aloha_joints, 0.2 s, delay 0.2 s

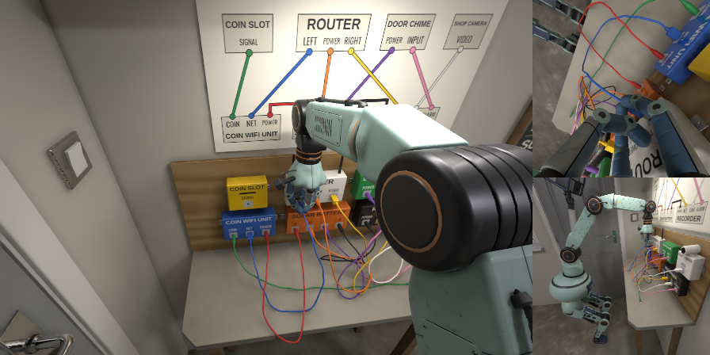R joints -4 24 68 0 81 3, 535 37 996, -7 1 -100, 100 1 -7, 12, tips 0 27 100, 6 4 145, -6 4 145. Torso joints 159. Base. Head -8 34. Camera 69 199 1428, 82 -11 -56, -13 -99 0
[-0.065, 0.418, 1.190, -0.001, 1.410, 0.055, 0.08, 0.000, 0.027, 0.100, 0.006, 0.004, 0.145, -0.006, 0.004, 0.145, 0.159, 0.000, 0.000, 0.000, -0.132, 0.596]

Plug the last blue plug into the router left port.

[-0.064, 0.434, 1.163, -0.001, 1.420, 0.054, 0.14, 0.000, 0.028, 0.100, -0.013, 0.002, 0.133, 0.014, 0.002, 0.134, 0.159, 0.000, 0.000, 0.000, -0.132, 0.596]
